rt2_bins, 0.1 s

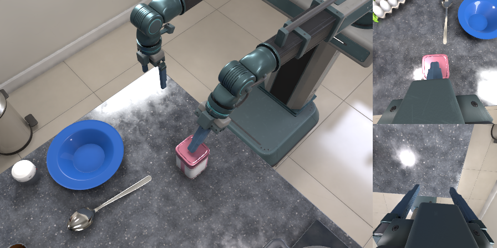R 637 -158 101, 0 0 -100, 0 -100 0, 80. L 731 121 136, 52 -3 -85, 0 -100 4, 0. Camera 999 370 925, -34 -35 -87, -73 68 1

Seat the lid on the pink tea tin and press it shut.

0 128 128 128 128 128 128 0 128 128 126 127 133 128 251
